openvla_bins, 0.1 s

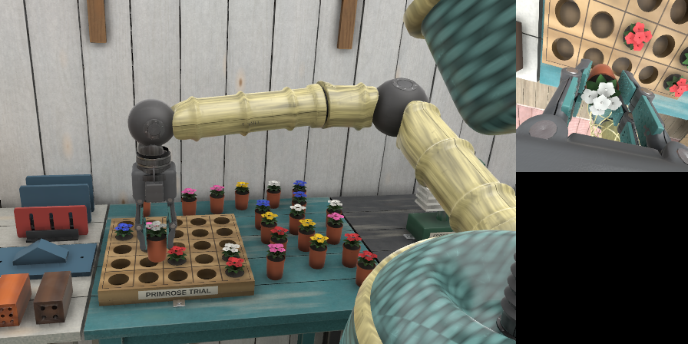R -202 125 982, -4 93 36, 98 -3 19, 38. Base. Camera 1475, 5 -93 -37

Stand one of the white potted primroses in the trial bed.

124 131 130 128 128 128 82 128 128 128
